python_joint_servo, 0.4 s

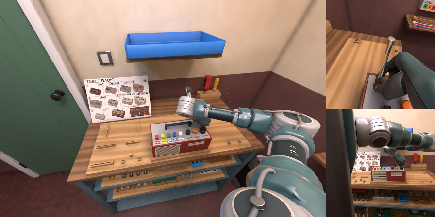R joints 50 77 -59 116 43 -112 164, 437 -460 154, 39 -23 -89, -55 -84 -2, 3, tips 16 34 124, 17 58 126, 7 45 63, -10 43 56, -22 41 51. Torso joints 724. Base. Head -31 40. Camera 128 -50 635, 66 -39 -64, -51 -86 0
arm.servo_j([0.867, 1.345, -1.028, 2.029, 0.752, -1.961, 2.858])
arm.gripper.move(0.003)
arm.move_thumb(0.016, 0.034, 0.124)
arm.move_index(0.017, 0.058, 0.126)
arm.move_middle(0.007, 0.045, 0.063)
arm.move_ring(-0.010, 0.043, 0.056)
arm.move_little(-0.022, 0.041, 0.051)
torso.move(0.724)
base.move(0.000, 0.000, 0.000)
head.move(-0.532, 0.694)

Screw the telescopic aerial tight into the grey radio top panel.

arm.servo_j([0.873, 1.328, -1.022, 2.017, 0.765, -1.995, 2.878])
arm.gripper.move(0.000)
arm.move_thumb(0.021, 0.056, 0.115)
arm.move_index(0.020, 0.034, 0.115)
arm.move_ring(-0.010, 0.042, 0.056)
arm.move_little(-0.021, 0.041, 0.052)
